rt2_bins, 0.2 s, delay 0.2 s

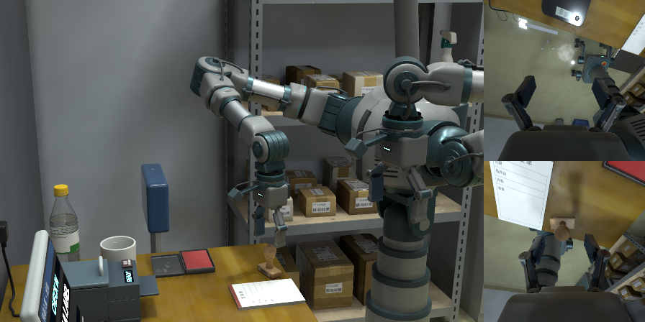R 333 -81 93, -1 0 -100, 11 -99 0, 70. L 344 361 310, 0 0 -100, 0 -100 0, 96. Base. Camera 1028 1151 694, -43 -86 -28, -89 45 0

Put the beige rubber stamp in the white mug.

0 128 128 122 128 128 128 97 128 128 128 128 128 128 0 128 128 128
